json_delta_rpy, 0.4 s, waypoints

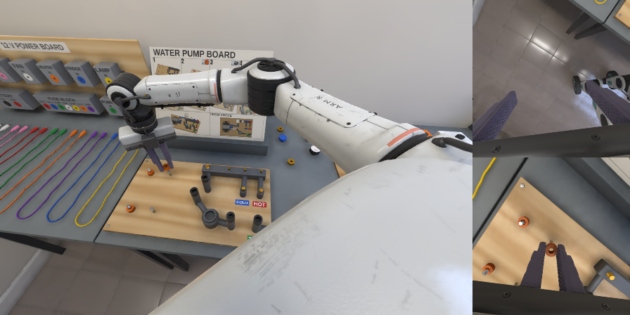R 552 -44 71, 0 0 -100, -18 -98 0, 20. L 330 431 270, 0 0 -100, 0 -100 0, 128. Base. Head -34 49. Camera 134 -44 511, 54 -37 -76, -56 -83 0

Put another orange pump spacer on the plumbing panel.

{"right": {"position": {"x": 0.8, "y": -0.8, "z": -32.5}, "rotation": {"roll": -0.1, "pitch": 0.1, "yaw": 0.0}, "grip": 0.00}, "base": {"forward": 0.2, "left": 0.1, "turn_left": 0.0}}
